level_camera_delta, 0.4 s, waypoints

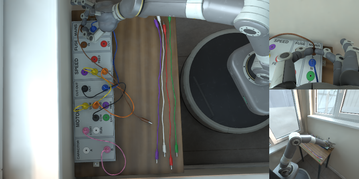R -217 1296 399, -80 60 -11, -13 1 99, 4, tips 0 -15 159, 30 94 176, 0 12 161, -30 94 176. Base. Camera 1373, -1 99 12, 100 1 0

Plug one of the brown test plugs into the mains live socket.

R500506500500500500496t500514490i500501500m500479486r500501500
